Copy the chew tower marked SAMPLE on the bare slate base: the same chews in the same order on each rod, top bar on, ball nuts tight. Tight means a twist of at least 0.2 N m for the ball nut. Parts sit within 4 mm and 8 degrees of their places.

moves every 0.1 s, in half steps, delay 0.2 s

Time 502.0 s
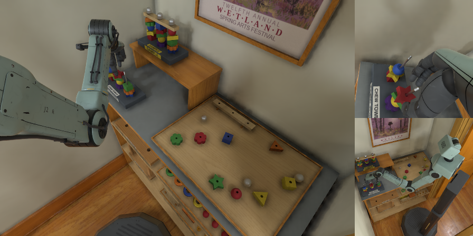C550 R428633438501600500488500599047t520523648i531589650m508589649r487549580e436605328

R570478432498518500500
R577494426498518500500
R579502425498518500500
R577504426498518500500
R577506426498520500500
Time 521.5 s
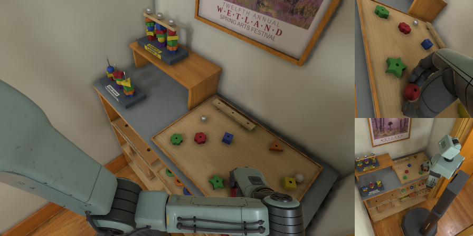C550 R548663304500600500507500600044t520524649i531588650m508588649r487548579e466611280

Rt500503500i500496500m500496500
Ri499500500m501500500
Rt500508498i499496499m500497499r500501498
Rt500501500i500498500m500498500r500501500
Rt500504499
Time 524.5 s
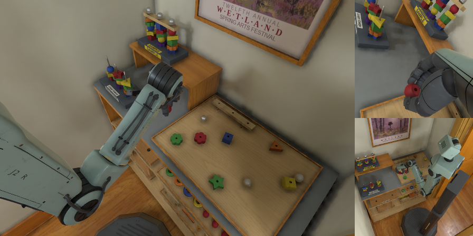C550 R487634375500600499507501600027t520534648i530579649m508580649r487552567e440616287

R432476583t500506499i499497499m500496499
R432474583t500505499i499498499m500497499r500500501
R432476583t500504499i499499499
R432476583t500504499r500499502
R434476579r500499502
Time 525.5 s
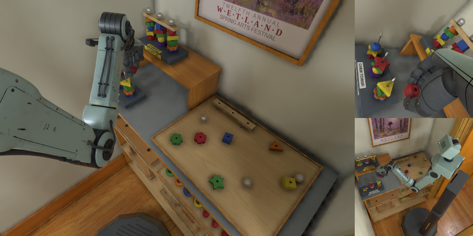C550 R451621419500600499507501600027t520533648i531579650m508580650r487551569e442610317

hold
R500500500
Rt500506499i500498499m500497499
R490502501t500503499i500499499m500498499r500500501
R474504501t500502499r500499503
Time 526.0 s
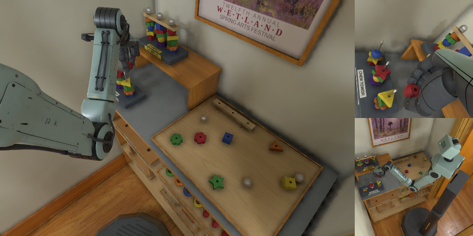C550 R448620423500600500507500600027t520533649i530579650m508580650r487552568e441609320

R468508502i499500500m500499500r500498504
R474512501t500504499i499499500m500498499r500498504
R484516500t501508499i499497500m500496499r500500501
R494516501t501511498i500495499m500494498r500501498
R500516500r500501497
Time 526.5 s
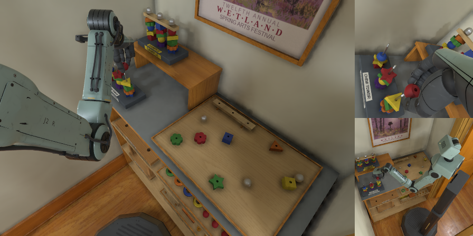C550 R442622423500600500507500600028t520532648i530580650m508580649r487549572e439609319

R502516500t500509498r500501497
R500512500t500507499i500497499m500496499
Rt500506499
Rt500505499i499498500m500497499
Rt500504499i499499500r500499502
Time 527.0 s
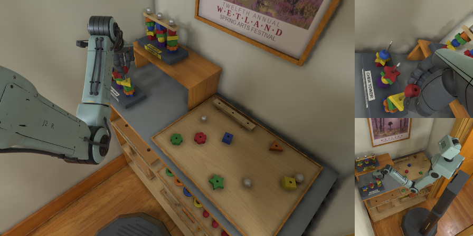C550 R441626423500600500507500600027t520533649i531578650m509580649r487551569e439610317

Rt500503499m500498499r500499503
R500512500t500502500i500499500m500498500r500499504
R500536500i501500500m500499500r500499504
R500550498m499498500r500499503
R500550500t500503499r500499502
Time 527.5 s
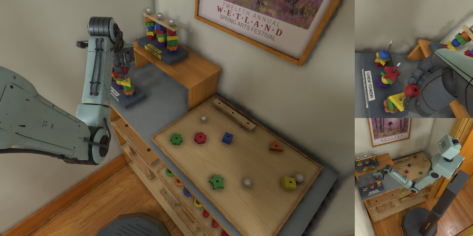C550 R441628423500600500507500600028t520532649i530579650m509580650r487550572e439610316

R500536500t500502499r500500502
Rm500499500r500500502
R500502500
hold
Rt500503500i499499500m500498499
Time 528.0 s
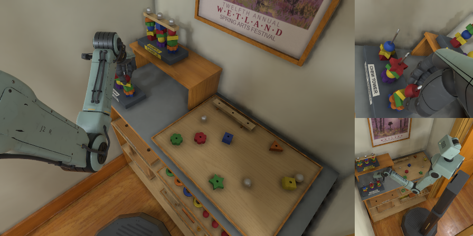C550 R441637423500600500507500600029t520532649i531579650m508580650r487549576e438611313

Rt500502500m500499500
Rt500499500i501500500m500500501
Ri501501500m500501500
Rt500499500i500502500m500501500
Rt500499500m500502499
Rt500498500i500502500
Rt500495500i500505500m500505500
Rt500492500i500508500m500507500r500500502
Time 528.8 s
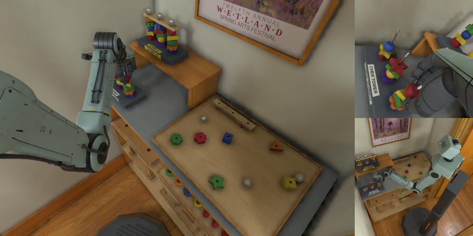C550 R441638423500600500507500600032t520530649i531581650m508582650r487549576e438611313

Rt500494500
Rr500499503
hold
hold
hold
hold
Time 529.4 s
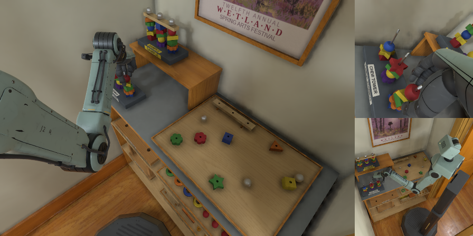C550 R441637423500600500507500600047t520523649i531589650m508589650r487548579e438611313

R500488500
R500466500
R506444497
R516430488500502500500
R534444472498504500500
R560480453498508500500
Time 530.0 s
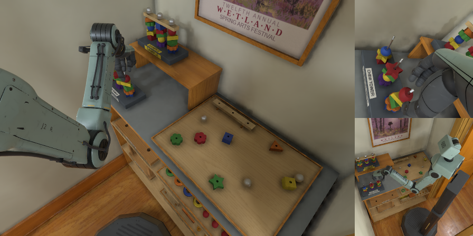C550 R442629422500600501507499600047t520523649i531589650m508589650r487548579e439611315

R576510438498510500500
R580520435500510500500
R580522435500510500500
R580522437498512500500
R578522437498512500500
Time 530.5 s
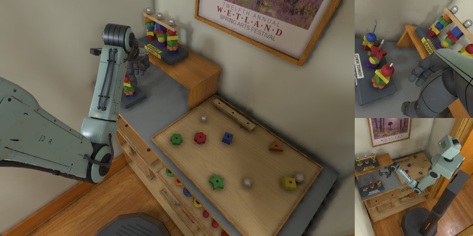C550 R460626408500600501515499599047t520523649i531589650m508589650r487548579e442613307

R580522437498510500500
R580522437498510498500
R580522437498512498500
R580522439500512498500
R581522443500510498500
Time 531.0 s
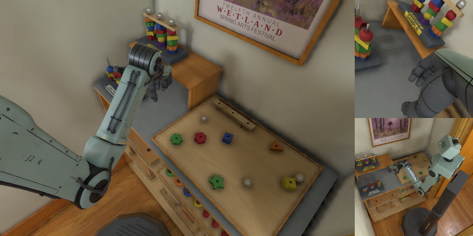C550 R484633389499600500526500596047t520523649i531589650m508589650r487548579e442615293

R585520447498510500500
R588522450498512500500
R590522452498512498500
R592520456498510498500
R593520461498510498500
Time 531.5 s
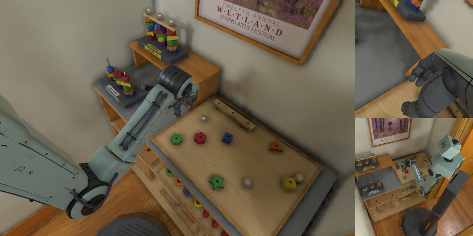C550 R506638375499600501535500594047t520523649i531589650m508589650r487548579e443615290

R593520465500512498500
R594520469500512498500
R596520471498510498500
R592520471498510498500
R586518474500510498500
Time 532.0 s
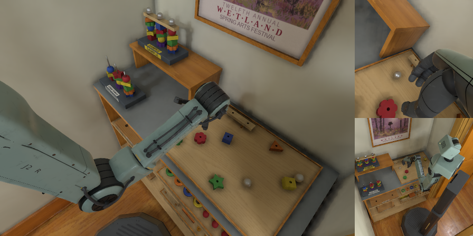C550 R532644365499600501544500590047t520523649i531589650m508589650r487548579e452614292

R567520480500508498500
R540528487
R517526494498502498500
R504512500
hold
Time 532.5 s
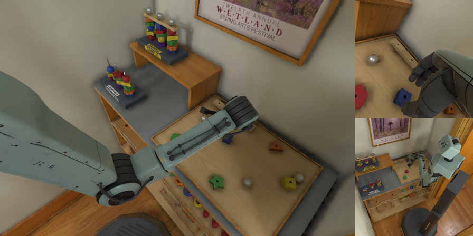C550 R550651359499600500550500587047t520523649i531589650m508589650r487548579e463612295

hold
hold
R502514502
R502528502500498500500
R500536502500496500500
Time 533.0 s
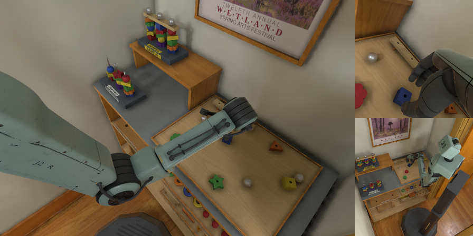C550 R550652359500600500550500586047t520523649i531589650m508589650r487548579e463612295

R502538500
R500534500
R498526500
R498514500
hold
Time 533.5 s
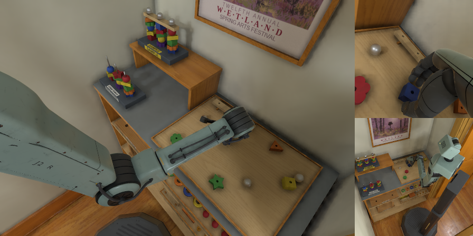C550 R550661359500600500549500587047t520523649i531589650m508589650r487548579e462612294

hold
Rt500503500i500498500m500498500
Rt500507500i500494500m500495500
Rt500506500m500495500
Rt500505500i500494500m500495500
Rt500504500i500494500m500495500
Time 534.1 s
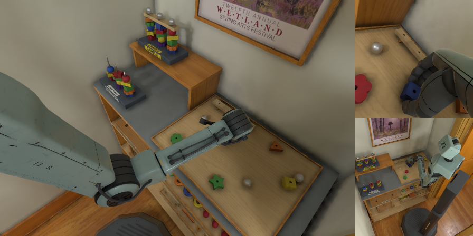C550 R550662359500600500549500587037t520529649i531584650m508585650r487548579e462612294

Rt500504500i500494500m500495500
Rt500499500i500499500m500495500
Rt500505499i499497499m500498499
Rt501515497i499493498m500495498r500501497
Rt502524493i499489497m500492496r500500496
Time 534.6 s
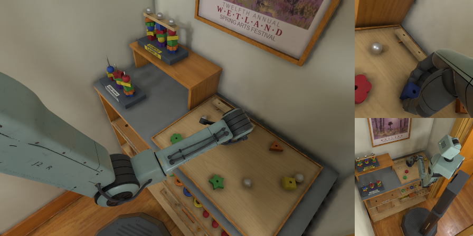C550 R550662359500600500549500587032t520529649i531580650m508580650r487548579e462612294

R500496500t502524493i499488497m500490496
R498476502t502524493i498487497m499489496r500500497
R492456503i498487496r500500497
R464448512500502500500r500500497
R433450520500504502500r500501497
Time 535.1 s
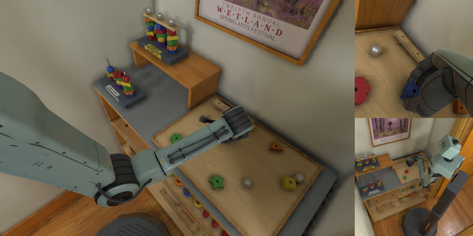C550 R549657360501600500549500587028t519532649i531579650m508580650r487548574e462612294

R412456526500506502500r500501497
R404464529500508500500
R402466533500508500500r500501497
R402466533500506502500
R403468535500506502500
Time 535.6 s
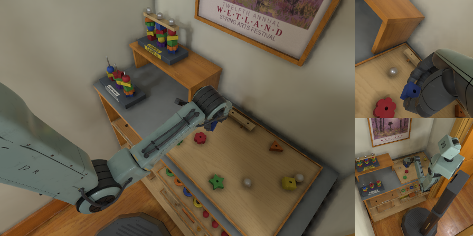C550 R526645367501600500554499584028t519532649i531579650m508580650r487550570e448615291

R405468539500506502500r500502499
R408466546500506502500
R410466550500508502500
R413468552500508502500
R415466556502506502500
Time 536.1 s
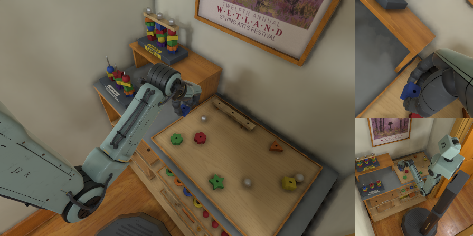C550 R500636378501600500560500580028t519532649i531579650m508580650r487552568e440616288

R418466561502506502500
R420466565500506502500
R420468567500506502500
R422470567500506502500
R422472567500506502500
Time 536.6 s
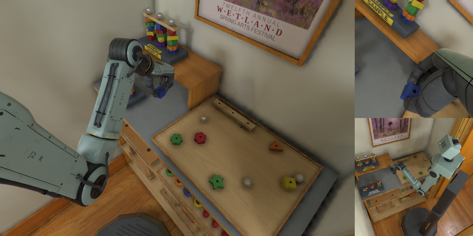C550 R479627393500600500565500576028t519532649i531579650m508580650r487552568e441615295

R420476567500506502500
R419480569500506500500
R419482569500508500500
R417486571500508502500
R419490569500506502500
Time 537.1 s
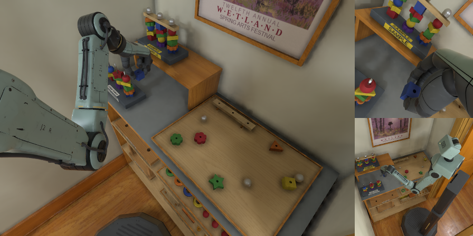C550 R455620414501600500571500571028t519532649i531579650m508580650r487552568e436610318

R424494566502506500500
R431496558502506500500
R444498546
R460498532502502500500
R482498516
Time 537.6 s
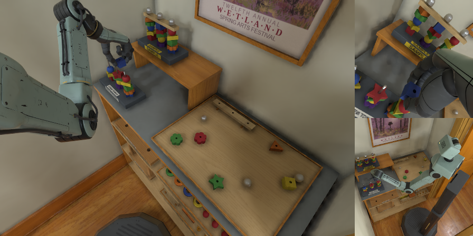C550 R435619431500600500575500567028t519532649i531579650m508580650r487552568e428602333

hold
R500500500
R500500500500500502500
hold
R498500502
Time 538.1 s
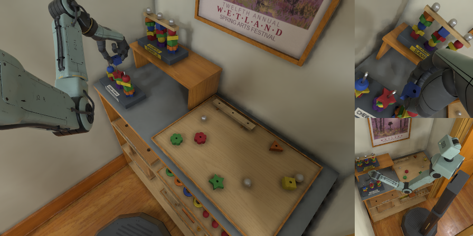C550 R432619433500600500575500566028t519532649i531579650m508580650r487552568e426601335

R488502513500502500500
R479504524500504500500
R479508524500504500500
R484514518t504524493
R493516509502502500500
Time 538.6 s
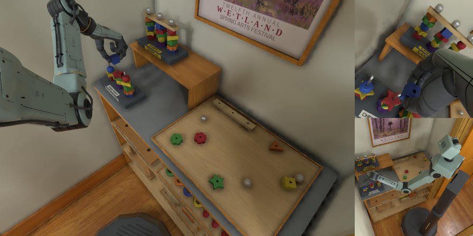C550 R429620437500600500576500565028t519532649i531579650m508580650r487552568e425599337

R500516502
R500516498
R500514498
R500510500
hold
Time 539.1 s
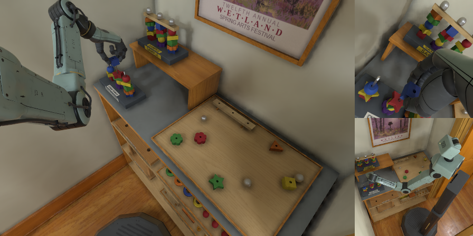C550 R428624438500600500577500564028t520532649i531579650m508580650r487552568e424599337

hold
hold
hold
hold
R500522500
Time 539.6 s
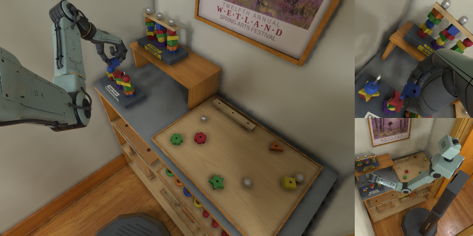C550 R428625439500600501577500564028t520532649i531579650m508580650r487552568e424599337

R500546500
R500554500
R500546500
R500526500
hold
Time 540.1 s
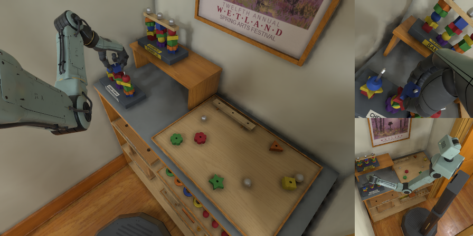C550 R428634439500600500577500564028t520532649i531579650m508580650r487552568e425600335

hold
Rt502524493
R500500500
Rt501512497i499493498m500495498
Rt501500500i500500501m500499500
Rt500499500i500501500m500501500
hold
